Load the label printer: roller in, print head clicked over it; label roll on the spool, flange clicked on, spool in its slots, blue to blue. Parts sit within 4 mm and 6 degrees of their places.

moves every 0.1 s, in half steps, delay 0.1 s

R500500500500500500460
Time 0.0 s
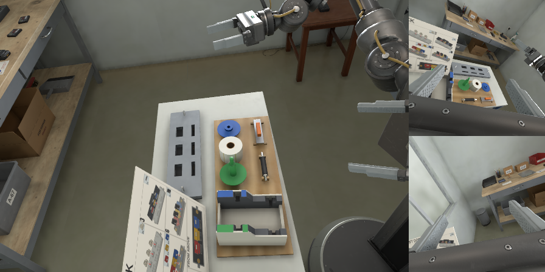C549 R488607430402507484486519597110e591597496 L552611340414529543534469589110e632537280

R503510495503496497460e508498500
R508526490507490496460e524488499
R513544485513482493500e536480496
R518558481518476490460e535490500
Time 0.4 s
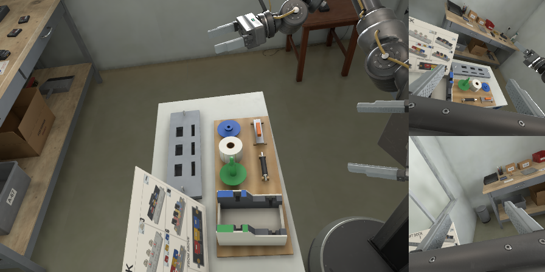C549 R488611429403510480481516597088e593596495 L552611340414529543534469589110e632537280

R521566477520470487460e524514507
R523570476520470487467e515528511
R521572477520470487500
R522574479522470487500
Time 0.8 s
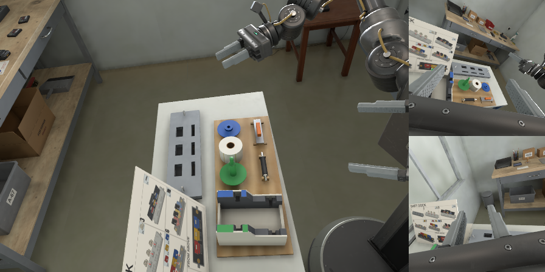C549 R493625424410522463463505593034e598597496 L552611340414529543534469589110e632536280

R522572479522470487500
R524570478522472487500
R524570478522472487500
R524572478522472487500
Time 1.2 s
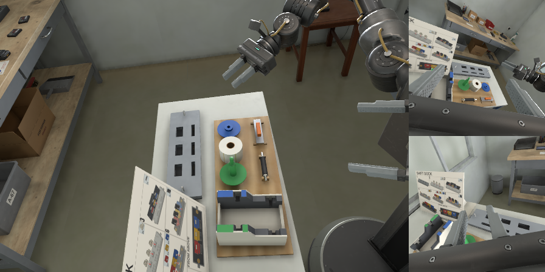C549 R497640420422536450445495583034e597601497 L552611340414529543534469589110e632536280

R524572480519472485500
R525572482519470485500
R525570482522470487500
R525572482522472487500
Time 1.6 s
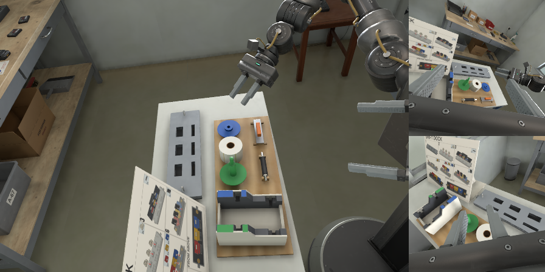C549 R502655416438551441428491568034e592602497 L552611340414529543534469589110e632536280

R525572482522472487500
R525570482522472487500
R525570482522470487500
R525570484520470487500
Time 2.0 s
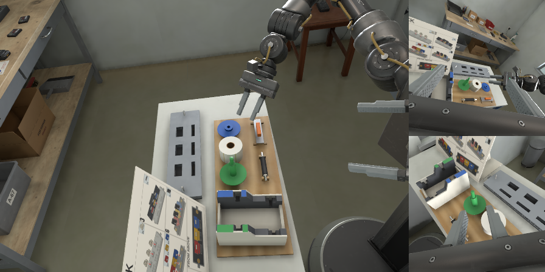C549 R508670412456566439414488550034e582604497 L552611340414529543534469589110e632536280

R526570486520472487500
R527570486522472487500
R526570486522472487500
R523570484522472487500
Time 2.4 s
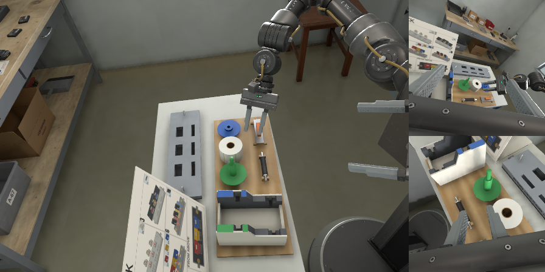C549 R513685409475578442405491529034e570611495 L552611340414529543534469589110e632536280

R524568486522472487500
R524568486522472487500
R522560489518474490500
R519546492515480493500
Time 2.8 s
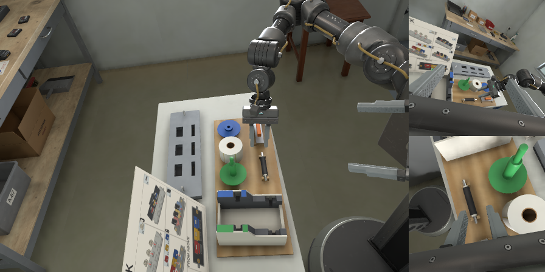C549 R518699406494587451400497508034e556624491 L552611340414529543534469589110e632536280

R511528495509488496500
hold
hold
hold
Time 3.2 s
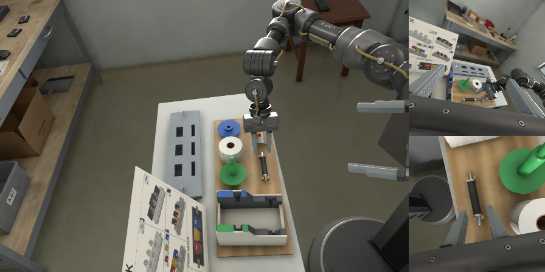C549 R520705405500590456400500501034e551633488 L552611340414529543534469589110e632536280

hold
R503514485502500500500
R505528470
R506540464
R503542467
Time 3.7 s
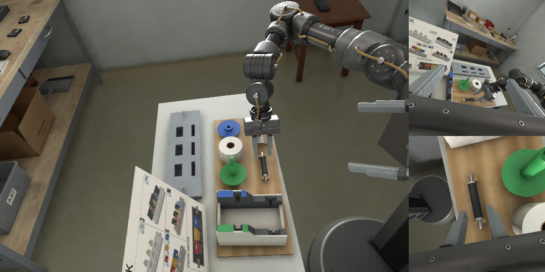C549 R520707402500590457400500501034e548636486 L552611340414529543534469589110e632536280

R501536475
R500528484
R500516492
hold
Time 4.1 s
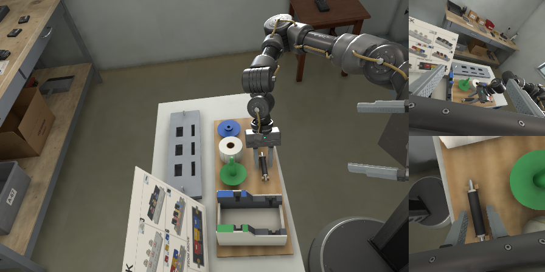C549 R520715397500590457400500501034e544644482 L552611340414529543534469589110e632536280

hold
R500500500500500500466
hold
hold
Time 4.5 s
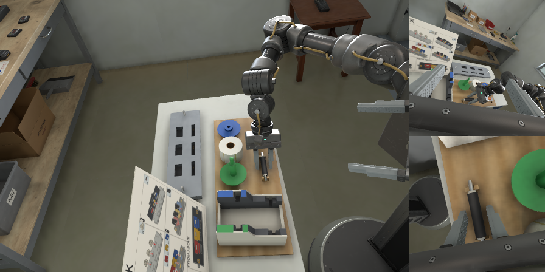C549 R520716396500590457400500501031e544644482 L552611340414529543534469589110e632536280

hold
hold
R502498500
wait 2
R501472496
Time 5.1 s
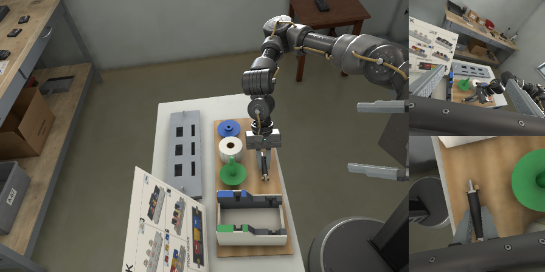C549 R521716396500590457400500501016e544644482 L552611340414529543534469589110e632536280

R501448487
R500436463500502500500
R499438434e443516449
R498444410500502498500e422512426
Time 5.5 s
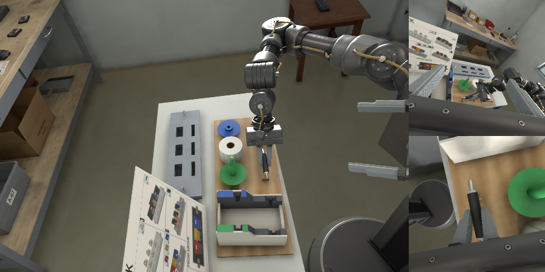C549 R521706391499590456400500502016e541644480 L552611340414529543534469589110e632536280

R497452398e412494409
R498464392502502500500e412484401
R499474389e418474392
R501488387500502500500e428468391
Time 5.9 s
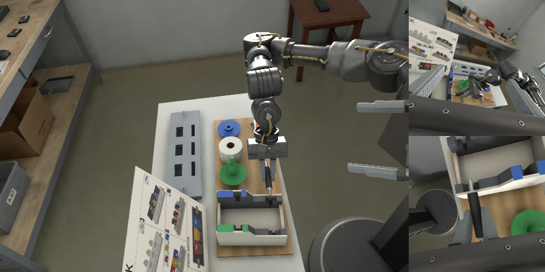C549 R520697370499590457400501503016e524644462 L552611340414529543534469589110e632536280

R500500391498504500500e442466396
R498508410e458468415
R499510433e473472434
R500506463e486480466
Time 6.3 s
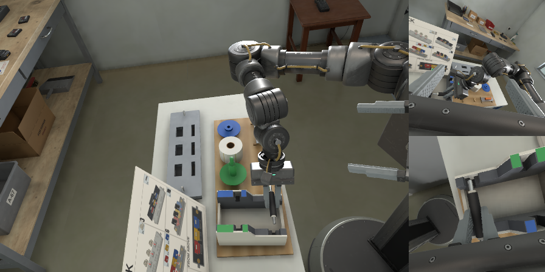C549 R520697349498590457400501505016e511637440 L552611340414529543534469589110e633537280

Re497494488
Le500500500
hold
hold
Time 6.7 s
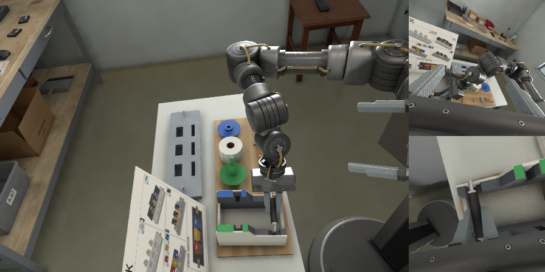C549 R520698346498590456400500505016e510635435 L552611340414529543534469589110e632536281

hold
hold
R500510500502502500500
R498520500
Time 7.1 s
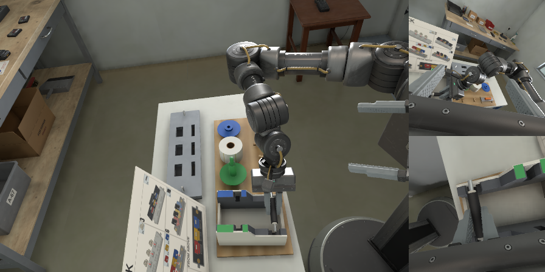C549 R520698346498590456400500505016e510635436 L552611340414529543534469589110e633537280

R498524500
R500524500
R502524500
R502528500
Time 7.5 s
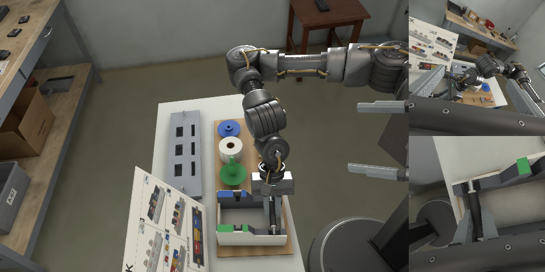C549 R520703346498590457400501506016e510638435 L552611340414529543534469589110e633537280

R500530500
R500530500
R500518500
R500506500
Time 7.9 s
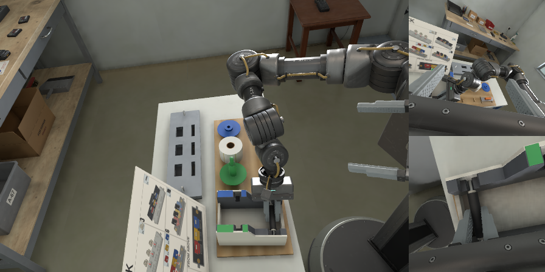C549 R520709346498590457400501506016e510643435 L552611340414529543534469589110e633537280

hold
hold
R500500500500500500510
hold
hold
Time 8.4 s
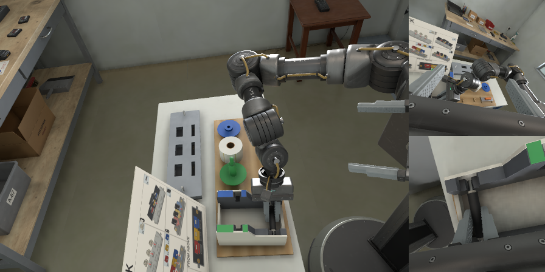C549 R520709346498590457400501506016e510643435 L552611340414529543534469589110e633537280

hold
R501486506
R502464518
R503446530
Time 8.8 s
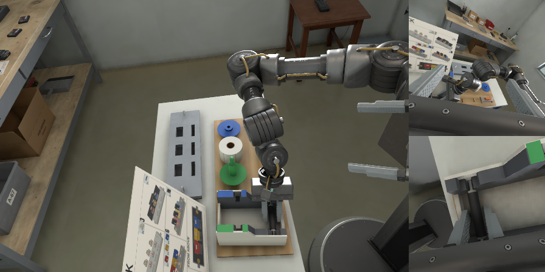C549 R520708346498590457400501506026e510643436 L552611340414529543534469589110e633537280

R501440541e510450543
R501454557
R500480574
R502500590
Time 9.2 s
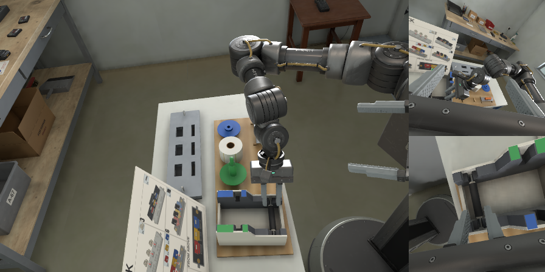C549 R520698355498590457400500506026e513634445 L552611340414529543534469589110e633537280

R501508604498498500500
R501510611
R501510611
R501510611500498498500
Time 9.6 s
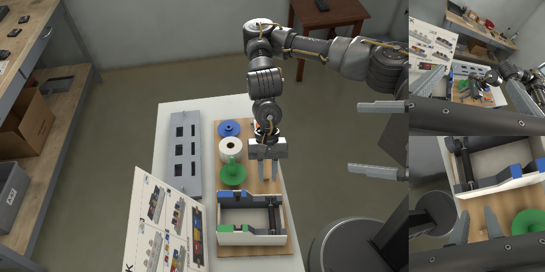C549 R520698376498590456400500505026e526634466 L552611340414529543534469589110e633537280

R501510611
R501510611498500498500
R500510609498500500500
R501510613498498500500
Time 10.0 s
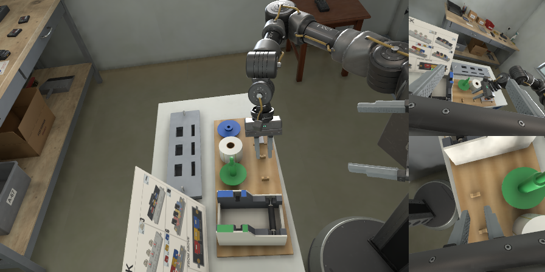C549 R520700399499589455400501504026e546631485 L552611340414529543534469589110e633537280

R501510613
R501510611
R500510609500498500500
R499508597e551488515
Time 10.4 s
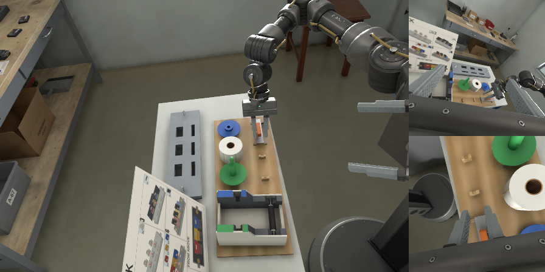C549 R520703423499589454400501503026e565626495 L552611340414529543534469589110e633537280

R499508578
R499506549500500500500
R501504522
hold
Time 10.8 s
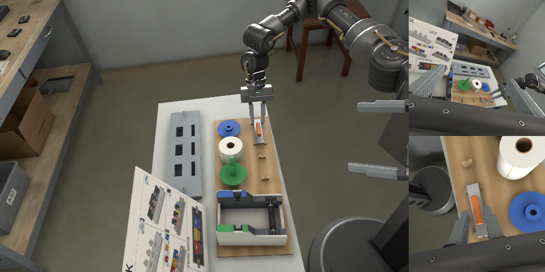C549 R520704439500589454400501502026e574624498 L552611340414529543534469589110e632536280

hold
hold
R502518489496498501500
R504536481495496503500
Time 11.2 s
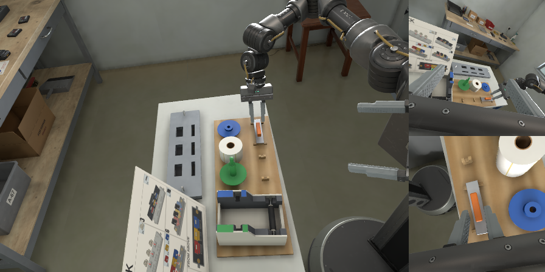C549 R520704440500589454400501502026e574623498 L552611340414529543534469589110e632536280

R503542479497498503500
R500532482
R499518488
R501506496
